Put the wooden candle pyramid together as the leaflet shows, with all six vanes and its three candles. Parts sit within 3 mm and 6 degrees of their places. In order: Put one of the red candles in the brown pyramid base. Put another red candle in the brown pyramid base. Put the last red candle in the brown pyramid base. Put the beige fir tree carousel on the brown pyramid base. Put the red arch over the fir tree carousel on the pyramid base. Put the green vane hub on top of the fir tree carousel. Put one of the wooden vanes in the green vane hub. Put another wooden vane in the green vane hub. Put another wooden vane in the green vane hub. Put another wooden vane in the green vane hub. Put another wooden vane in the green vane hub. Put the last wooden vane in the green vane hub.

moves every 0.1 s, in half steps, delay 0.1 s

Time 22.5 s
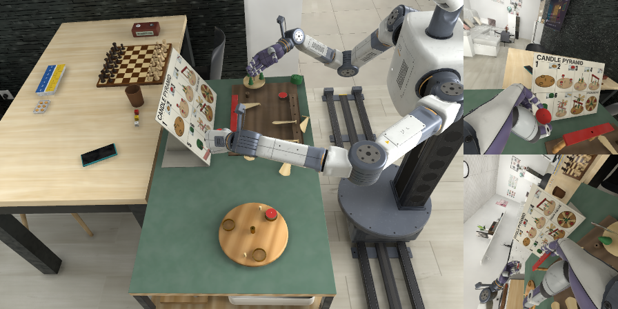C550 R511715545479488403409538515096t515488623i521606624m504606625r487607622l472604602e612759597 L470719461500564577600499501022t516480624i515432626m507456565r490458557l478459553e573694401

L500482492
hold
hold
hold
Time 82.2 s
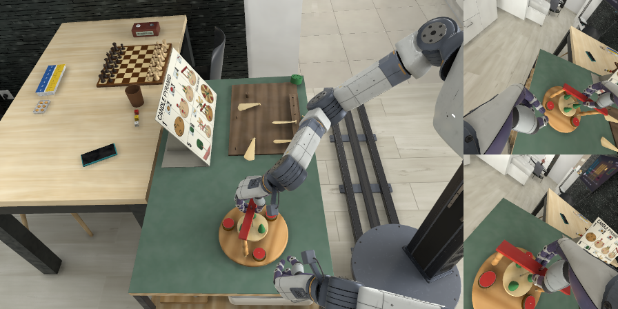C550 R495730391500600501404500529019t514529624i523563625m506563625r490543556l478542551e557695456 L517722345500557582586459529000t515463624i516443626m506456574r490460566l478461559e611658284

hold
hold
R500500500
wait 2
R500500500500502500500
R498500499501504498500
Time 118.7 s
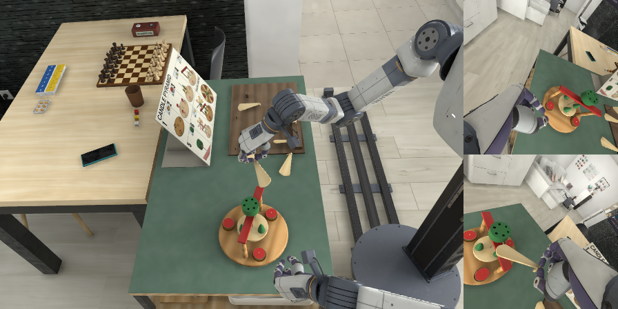C550 R498711420500600508404503472000t517537606i519554608m506544564r490542557l478541552e573709468 L517722345500557582586459529000t515463624i516443626m506456574r490460566l478461559e611658284

R491486383502464480500
R493502392500470484500
R497520416501478488500e472470459
R497536445500484492500e483480487
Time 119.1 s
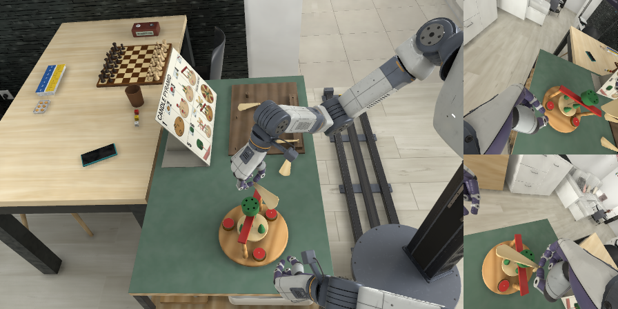C550 R497708395514598511417517448000t517537606i519554608m506544564r490542557l478541552e561699450 L517722345500557582586459529000t515463624i516443626m506456574r490460566l478461559e611658284

R497544472500490494500
R498540491
R501526498
hold
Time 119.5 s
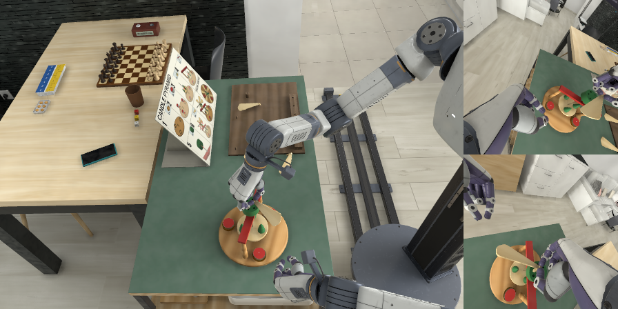C550 R497716387518598513422522441000t517537606i519554608m506544564r490542557l478541552e560697448 L517722345500557582586459529000t515463624i516443626m506456574r490460566l478461559e611658284

R500502500
hold
hold
hold
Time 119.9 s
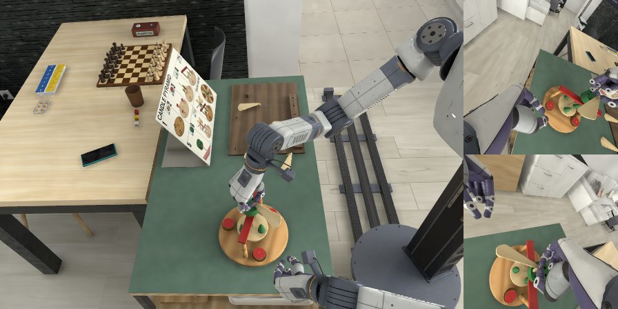C550 R497717387517598513422522441000t517537606i519554608m506544564r490542557l478541552e560698448 L517722345500557582586459529000t515463624i516443626m506456574r490460566l478461559e611658284

R499500502
hold
hold
Rt502502499i501496497
hold
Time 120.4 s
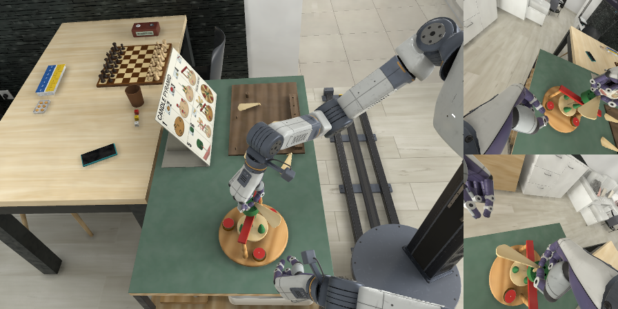C550 R497717387517598513422522441000t517537606i519554608m506544564r490542557l478541552e560698449 L517722345500557582586459529000t515463624i516443626m506456574r490460566l478461559e611658284

hold
R499500502494502507500
R501500502488506513500
R501500504486508515500
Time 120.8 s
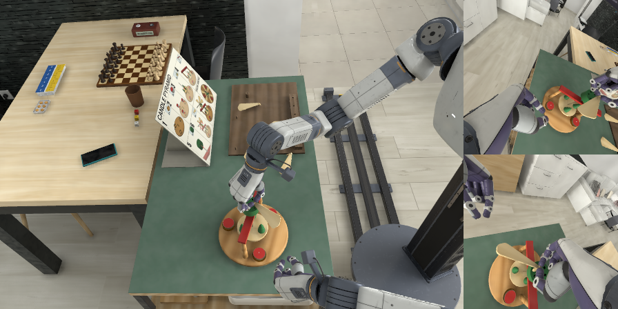C550 R497717387516598511421519441000t518536606i520554607m506544564r490542557l478541552e561699449 L517722345500557582586459529000t515463624i516443626m506456574r490460566l478461559e611658284

R501498504486506515500
R499500502486506515500
R499502502488506513500
R499500502493504509500
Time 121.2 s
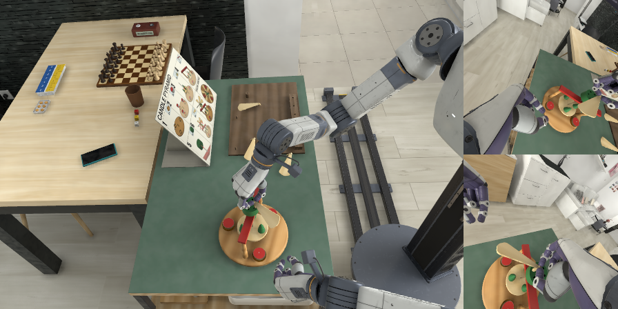C550 R497717388505600500417504444000t518536606i520554607m506544564r490542557l478541552e566704454 L517722345500557582587459529000t515463624i516443626m506456574r490460566l478461559e611658284

R500500500497502503500
hold
hold
hold
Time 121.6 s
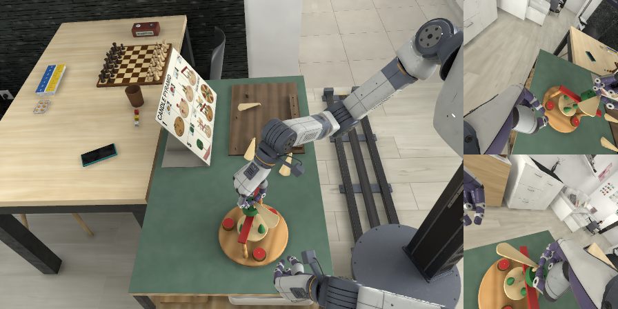C550 R496717388501600496416499446000t519536606i520554607m506544564r490542557l478541552e568706455 L517722345500557582586459529000t515463624i516443626m506456574r490460566l478461559e611658284

hold
R502500499
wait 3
R498504499504498501500
R498506501508494502500
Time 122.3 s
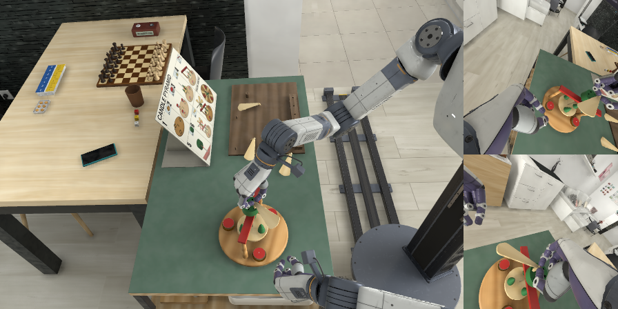C550 R497717387501600496416499446000t518536606i520554607m506544564r490542557l478541552e568706455 L517722345500557582586459529000t515463624i516443626m506456574r490460566l478461559e611658284

R498504501
hold
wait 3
R498498499
hold
